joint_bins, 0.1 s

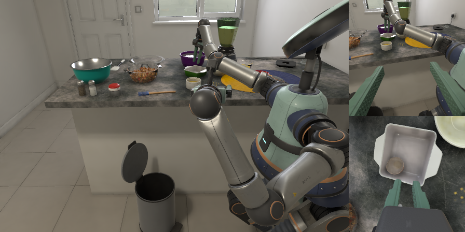R joints 107 28 56 52 -80 -105 44, 363 -684 1015, 14 -23 -96, -80 55 -25, 19. L joints 75 36 -24 92 -46 88 -27, 377 94 1147, -25 -94 -22, -97 23 8, 80. Torso joints 185. Camera 499 793 1434, 0 -88 -48, -100 0 -1

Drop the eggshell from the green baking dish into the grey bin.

125 133 136 126 134 133 132 61 128 128 128 128 128 128 128 255 128
